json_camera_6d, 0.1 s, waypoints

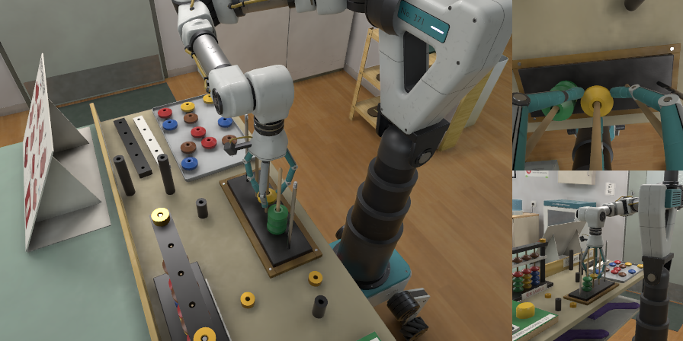R 26 57 897, 0 70 71, 19 -70 69, 41, tips 0 -28 199, 23 13 200, -23 14 200. Base. Camera 765, 0 -70 -71
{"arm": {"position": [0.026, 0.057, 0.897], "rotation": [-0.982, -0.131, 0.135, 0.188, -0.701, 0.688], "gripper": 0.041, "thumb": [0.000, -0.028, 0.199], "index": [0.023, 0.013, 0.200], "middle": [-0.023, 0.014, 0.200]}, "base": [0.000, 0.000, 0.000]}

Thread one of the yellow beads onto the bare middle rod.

{"arm": {"position": [0.026, 0.054, 0.894], "rotation": [-0.984, -0.127, 0.128, 0.180, -0.702, 0.689], "gripper": 0.043, "thumb": [0.000, -0.030, 0.199], "index": [0.024, 0.014, 0.200], "middle": [-0.024, 0.014, 0.199]}, "base": [0.001, 0.000, 0.000]}
